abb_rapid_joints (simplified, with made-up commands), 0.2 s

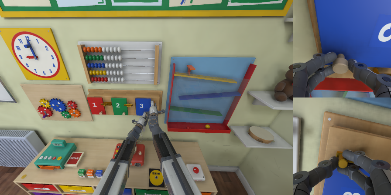R joints -16 87 119 80 17 86, 813 -20 1175, 100 0 1, 0 -26 -97, 0, tips 0 -12 144, 12 9 147, -12 -2 143. L joints -6 75 138 135 -21 44, 817 32 1058, 94 -35 0, 0 0 100, 16, tips 0 16 145, 12 -17 146, -12 -17 146. Torso joints 690. Camera 53 4 1685, 86 4 -51, 4 -100 0
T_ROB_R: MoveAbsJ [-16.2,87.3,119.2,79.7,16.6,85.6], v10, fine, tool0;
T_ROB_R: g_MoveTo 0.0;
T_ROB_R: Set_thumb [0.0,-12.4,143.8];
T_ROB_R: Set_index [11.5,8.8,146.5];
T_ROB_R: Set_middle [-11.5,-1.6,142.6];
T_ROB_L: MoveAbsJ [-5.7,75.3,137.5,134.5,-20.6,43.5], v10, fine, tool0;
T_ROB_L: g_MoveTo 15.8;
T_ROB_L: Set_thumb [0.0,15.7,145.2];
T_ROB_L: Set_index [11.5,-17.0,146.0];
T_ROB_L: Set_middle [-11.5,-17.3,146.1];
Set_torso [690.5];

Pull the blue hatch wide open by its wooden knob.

T_ROB_R: MoveAbsJ [-16.1,87.4,117.2,79.4,16.4,85.5], v40, fine, tool0;
T_ROB_R: Set_thumb [0.0,8.1,132.9];
T_ROB_R: Set_index [11.5,-11.3,136.5];
T_ROB_R: Set_middle [-11.5,-11.0,137.0];
T_ROB_L: MoveAbsJ [-5.7,75.3,136.4,134.5,-20.6,43.5], v30, fine, tool0;
T_ROB_L: g_MoveTo 1.1;
T_ROB_L: Set_thumb [0.0,-9.8,131.5];
T_ROB_L: Set_index [11.5,1.5,138.2];
T_ROB_L: Set_middle [-11.5,1.3,138.3];
